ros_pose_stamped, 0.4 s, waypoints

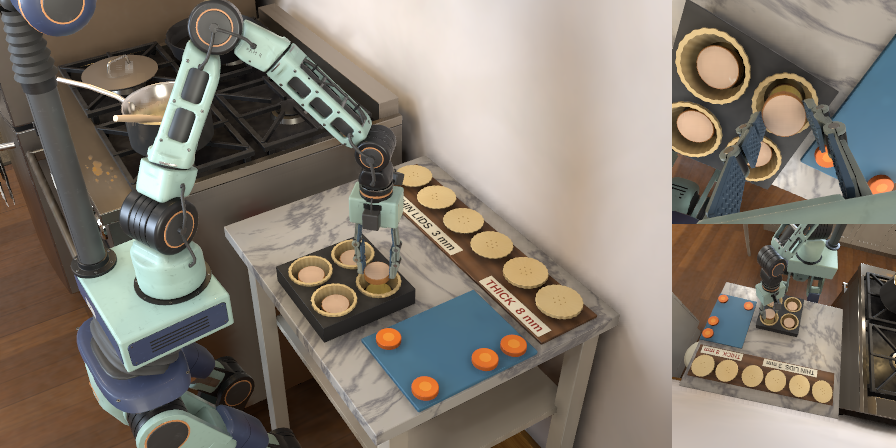R 403 -159 891, 0 -1 -100, 65 -76 0, 52. Base. Camera -293 -1140 1941, 41 67 -62, 83 -55 -4
pose: {position: {x: 0.4035, y: -0.1586, z: 0.8912}, orientation: {x: 0.938, y: 0.347, z: -0.002, w: 0.002}}
gripper: {position: 0.0524}
base: {forward: 0.0000, left: 0.0000, turn_left: 0.000}

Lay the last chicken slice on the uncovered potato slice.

pose: {position: {x: 0.4051, y: -0.1597, z: 0.8792}, orientation: {x: 0.938, y: 0.347, z: 0.002, w: 0.003}}
gripper: {position: 0.0499}
